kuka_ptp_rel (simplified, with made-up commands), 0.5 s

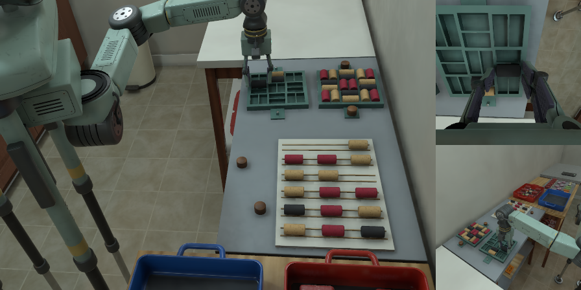R joints -74 99 81 97 80 97 84, 696 211 46, 0 0 -100, -94 33 0, 52. Torso joints 617. Base. Camera 372 -874 795, 12 74 -66, 96 -25 -11

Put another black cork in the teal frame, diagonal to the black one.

PTP_REL {A1 -0.45, A2 0.51, A3 -1.09, A4 0.18, A5 -0.49, A6 0.11, A7 0.02}
GRIP(28.6)
